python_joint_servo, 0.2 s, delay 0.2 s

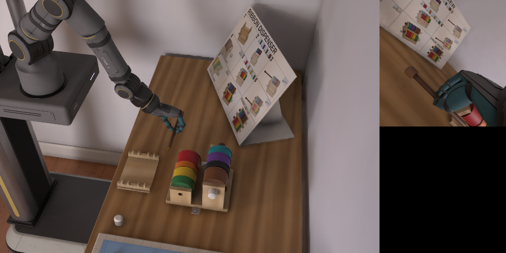R joints 25 35 16 128 -4 -28 -11, 497 -29 47, 17 1 -99, 99 1 17, 6, tips 13 28 104, 17 46 106, 3 47 105. Torso joints 575. Base. Camera 721 -986 1024, -13 70 -70, 98 18 0
arm.servo_j([0.428, 0.616, 0.286, 2.228, -0.073, -0.482, -0.187])
arm.gripper.move(0.006)
arm.move_thumb(0.013, 0.028, 0.104)
arm.move_index(0.017, 0.046, 0.106)
arm.move_middle(0.003, 0.047, 0.105)
torso.move(0.575)
base.move(0.000, 0.000, 0.000)

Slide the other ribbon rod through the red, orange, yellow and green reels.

arm.servo_j([0.348, 0.777, 0.272, 2.054, -0.044, -0.635, -0.207])
arm.gripper.move(0.000)
arm.move_thumb(0.014, 0.038, 0.101)
arm.move_index(0.017, 0.038, 0.103)
arm.move_middle(0.004, 0.043, 0.103)
